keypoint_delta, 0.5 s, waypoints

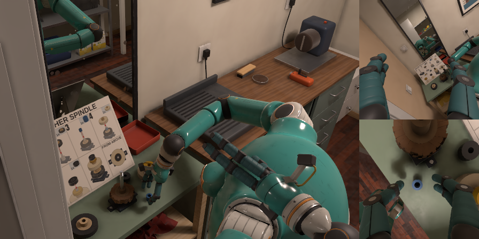R -50 1051 977, -34 94 -5, -26 -4 96, 60, tips 0 -40 146, 12 34 147, -12 38 146. L 134 469 541, -53 1 85, 68 61 41, 126, tips 0 75 145, 12 -74 147, -12 -74 147. Base. Camera 1085, 4 59 81, 100 -6 0

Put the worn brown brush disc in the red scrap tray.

R431439489495495447482498545t500477500i500528500m500524500 L500500500 B500500500
